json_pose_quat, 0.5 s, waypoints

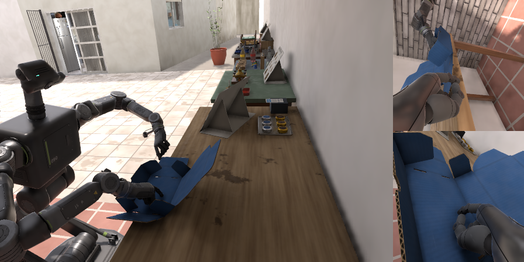R 511 -75 1, 9 10 -99, 71 70 14, 0, tips 32 77 95, 29 110 121, 6 40 64, -10 37 58, -22 37 55. L 467 308 -2, 60 -18 -78, 5 98 -19, 0, tips 33 -78 94, 30 -110 122, 5 -40 64, -10 -38 59, -22 -38 54. Base. Camera 910 -784 664, -22 88 -42, 97 21 -8
{"right": {"position": [0.511, -0.075, 0.001], "rotation": [0.024, 0.385, 0.920, 0.065], "gripper": 0.000, "thumb": [0.032, 0.077, 0.095], "index": [0.029, 0.110, 0.121], "middle": [0.006, 0.040, 0.064], "ring": [-0.010, 0.037, 0.058], "little": [-0.022, 0.037, 0.055]}, "left": {"position": [0.467, 0.308, -0.002], "rotation": [0.315, -0.009, 0.944, -0.099], "gripper": 0.000, "thumb": [0.033, -0.078, 0.094], "index": [0.030, -0.110, 0.122], "middle": [0.005, -0.040, 0.064], "ring": [-0.010, -0.038, 0.059], "little": [-0.022, -0.038, 0.054]}, "base": [0.000, 0.000, 0.000]}

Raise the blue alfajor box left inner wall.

{"right": {"position": [0.507, -0.081, -0.015], "rotation": [0.013, 0.387, 0.922, 0.031], "thumb": [0.033, 0.077, 0.095], "index": [0.026, 0.079, 0.126], "middle": [0.006, 0.040, 0.065]}, "left": {"position": [0.480, 0.268, 0.082], "rotation": [0.267, -0.018, 0.951, -0.152], "index": [0.029, -0.110, 0.121], "little": [-0.022, -0.037, 0.055]}}
